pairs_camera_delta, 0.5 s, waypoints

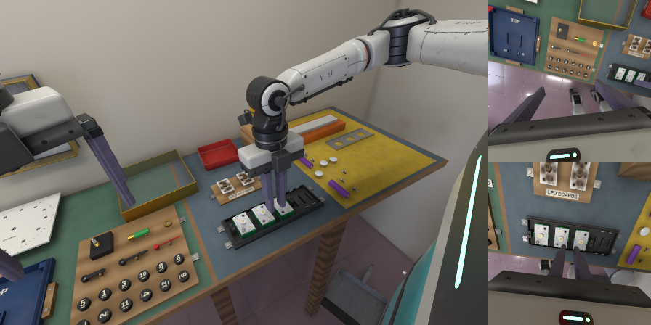R 75 98 531, 13 83 54, 89 -34 30, 20. L -222 86 294, 8 78 62, 66 -51 55, 128. Base. Camera 474, -9 -78 -62

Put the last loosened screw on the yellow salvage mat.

R: position x=-76 y=+34 z=-32 rotation rx=+4.9 ry=-2.0 rz=+1.9 | L: position x=+0 y=+0 z=+0 | base forward=-1 left=-1 turn_left=+0.0
